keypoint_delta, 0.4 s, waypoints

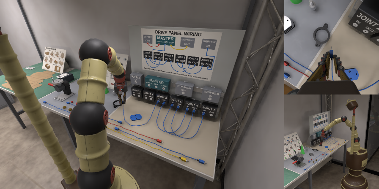R -168 650 925, -3 98 19, 99 0 13, 13. Base. Camera 736, -1 54 84, 100 3 0

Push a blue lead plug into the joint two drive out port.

R550491533537500508509500485
